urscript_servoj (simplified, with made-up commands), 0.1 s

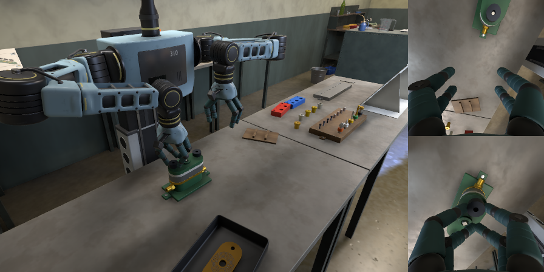R joints 99 54 -106 137 -89 75 54, 314 -130 117, -5 10 -99, -89 -45 0, 21, tips 19 -19 130, 19 19 131, -19 4 127, -19 -6 127. L joints 92 36 -84 128 -84 95 -74, 329 72 189, 0 0 -100, -97 -25 0, 69, tips 18 43 131, 19 -42 131, -19 -43 131, -19 42 131. Torso joints 732. Base. Camera 834 -503 554, -63 60 -49, 70 72 -2
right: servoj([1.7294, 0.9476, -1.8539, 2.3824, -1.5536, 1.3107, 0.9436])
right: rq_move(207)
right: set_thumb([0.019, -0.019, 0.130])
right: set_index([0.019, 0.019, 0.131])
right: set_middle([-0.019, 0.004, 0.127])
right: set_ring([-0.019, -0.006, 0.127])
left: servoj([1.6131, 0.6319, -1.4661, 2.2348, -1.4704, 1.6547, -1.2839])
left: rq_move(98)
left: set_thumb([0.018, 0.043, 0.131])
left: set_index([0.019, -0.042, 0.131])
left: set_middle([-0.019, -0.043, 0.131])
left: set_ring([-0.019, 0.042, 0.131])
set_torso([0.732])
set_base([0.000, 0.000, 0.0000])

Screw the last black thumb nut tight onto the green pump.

right: servoj([1.7223, 0.9602, -1.8547, 2.4006, -1.6319, 1.2892, 1.6023])
right: rq_move(240)
right: set_thumb([0.019, 0.005, 0.120])
right: set_index([0.019, -0.017, 0.112])
right: set_middle([-0.019, -0.016, 0.114])
right: set_ring([-0.019, 0.014, 0.114])
left: servoj([1.6109, 0.6326, -1.4687, 2.2374, -1.4750, 1.6525, -1.2825])
left: set_index([0.019, -0.043, 0.131])
left: set_ring([-0.019, 0.043, 0.131])
set_torso([0.734])
